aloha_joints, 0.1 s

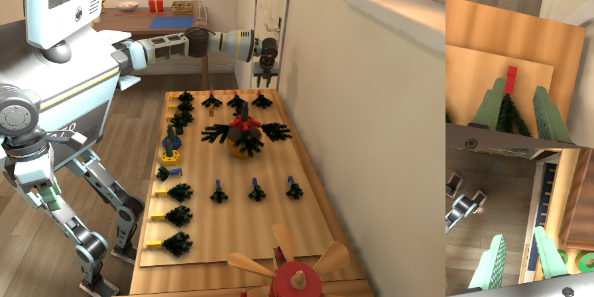R joints 131 61 -71 127 -69 108 18, 383 -269 248, 0 0 -100, 79 -62 0, 34. L joints 124 70 -104 43 -100 85 96, 441 779 78, -17 28 -94, 86 51 -1, 34. Torso joints 338. Base. Camera 890 -481 700, -37 70 -61, 88 47 0
[2.173, 1.214, -1.822, 0.752, -1.748, 1.475, 1.671, 0.31, 2.288, 1.071, -1.244, 2.214, -1.212, 1.886, 0.308, 0.31, 0.338, 0.000, 0.000, 0.000]

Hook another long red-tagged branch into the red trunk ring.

[2.135, 1.231, -1.822, 0.786, -1.736, 1.449, 1.714, 0.31, 2.288, 1.071, -1.244, 2.215, -1.212, 1.886, 0.308, 0.31, 0.338, 0.000, 0.000, 0.000]
